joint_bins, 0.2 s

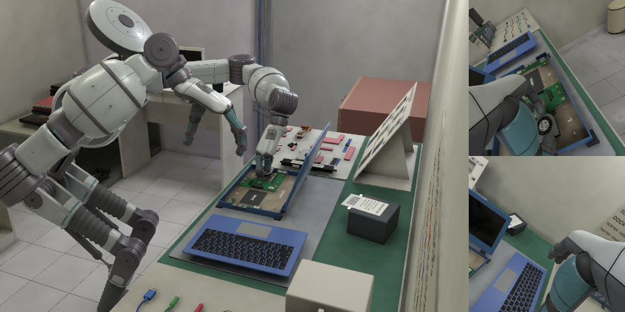R joints 137 92 -64 118 -97 94 -143, 560 -536 310, 1 0 -100, 97 -25 1, 119, tips 21 -14 152, 30 130 154, 6 130 155. L joints 128 23 -92 94 111 -65 -36, 675 -120 31, -3 14 -99, 24 96 13, 26, tips 24 -26 134, 25 -89 136, 9 -56 79. Torso joints 277. Base. Camera 718 -1581 754, -9 91 -41, 100 10 -1

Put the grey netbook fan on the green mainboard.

128 128 128 128 128 128 128 255 128 128 128 128 128 128 128 128 128 127 127 128 127 128 127 127 24 128 128 128 128 128 128 128 128 128 128 128 128 128
